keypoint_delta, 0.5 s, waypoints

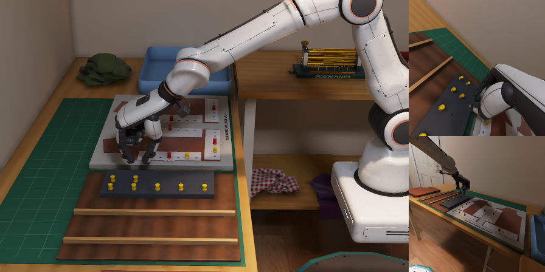R -166 706 1255, -4 99 13, -100 -4 0, 6, tips 22 47 176, 22 86 178, 9 62 105, -14 57 93, -30 55 85. Base. Camera 785, 0 46 89, 100 -1 0

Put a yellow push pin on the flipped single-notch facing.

R494520469503501501494500501t500500500i500500500m500500499r500500500l500500500 B500500500
